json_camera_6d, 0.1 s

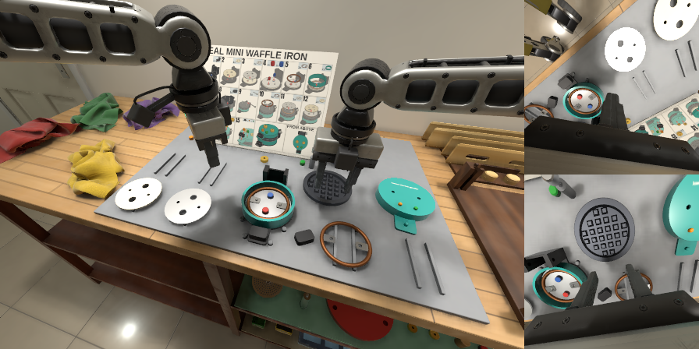R 154 21 448, 0 74 67, 97 16 -18, 50. L -98 -29 413, 2 68 73, -43 -66 62, 0. Base. Head 1 42. Camera 407, 0 -74 -67
{"right": {"position": [0.154, 0.021, 0.448], "rotation": [0.239, -0.651, 0.720, 0.971, 0.161, -0.177], "gripper": 0.050}, "left": {"position": [-0.098, -0.029, 0.413], "rotation": [-0.904, 0.322, -0.280, -0.427, -0.659, 0.620], "gripper": 0.000}, "base": [0.000, 0.000, 0.000], "head": [0.018, 0.733]}

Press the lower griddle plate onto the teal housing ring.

{"right": {"position": [0.205, 0.009, 0.471], "rotation": [0.222, -0.660, 0.717, 0.975, 0.151, -0.163], "gripper": 0.050}, "left": {"position": [-0.071, -0.033, 0.418], "rotation": [-0.991, 0.123, -0.048, -0.127, -0.775, 0.619], "gripper": 0.000}, "base": [0.000, 0.000, 0.000], "head": [0.018, 0.733]}
